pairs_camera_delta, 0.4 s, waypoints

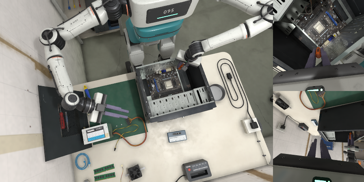R -56 113 777, 84 27 47, 19 -96 22, 16. L 284 -156 1011, -1 16 99, -93 -36 5, 20. Base. Camera 1802, -1 -22 -97

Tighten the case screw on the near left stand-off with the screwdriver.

R: position x=+0 y=+0 z=+0 | L: position x=+1 y=+0 z=+1 rotation rx=-0.1 ry=+1.5 rz=+9.6 grip=-20 | base forward=+0 left=+0 turn_left=+0.0
